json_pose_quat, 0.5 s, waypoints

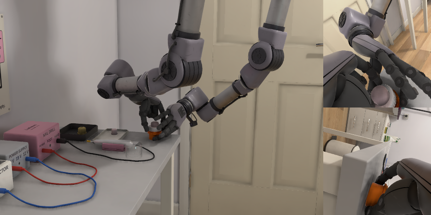R 353 72 16, 55 72 -43, -78 62 4, 68, tips 19 36 125, 24 86 126, 5 153 102, -20 145 97, -43 116 92. L 345 77 44, -21 0 -98, 0 100 0, 32, tips 13 -14 124, 23 -77 126, 5 -45 63, -12 -43 56, -28 -40 51. Base. Camera -679 1114 455, 67 -70 -23, -72 -69 0
{"right": {"position": [0.353, 0.072, 0.016], "rotation": [0.473, -0.359, 0.765, 0.249], "gripper": 0.068, "thumb": [0.019, 0.036, 0.125], "index": [0.024, 0.086, 0.126], "middle": [0.005, 0.153, 0.102], "ring": [-0.020, 0.145, 0.097], "little": [-0.043, 0.116, 0.092]}, "left": {"position": [0.345, 0.077, 0.044], "rotation": [0.106, -0.001, -0.994, -0.002], "gripper": 0.032, "thumb": [0.013, -0.014, 0.124], "index": [0.023, -0.077, 0.126], "middle": [0.005, -0.045, 0.063], "ring": [-0.012, -0.043, 0.056], "little": [-0.028, -0.040, 0.051]}, "base": [0.000, 0.000, 0.000]}

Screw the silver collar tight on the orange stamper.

{"right": {"position": [0.352, 0.072, 0.014], "rotation": [0.473, -0.361, 0.765, 0.246], "gripper": 0.053, "thumb": [0.022, 0.055, 0.119], "index": [0.022, 0.066, 0.124], "middle": [0.005, 0.152, 0.102], "little": [-0.043, 0.117, 0.091]}, "left": {"position": [0.345, 0.080, 0.044], "rotation": [0.093, 0.419, -0.902, 0.044], "gripper": 0.031, "thumb": [0.015, -0.015, 0.124], "index": [0.023, -0.078, 0.126], "middle": [0.005, -0.044, 0.073], "ring": [-0.011, -0.040, 0.065], "little": [-0.027, -0.038, 0.058]}}
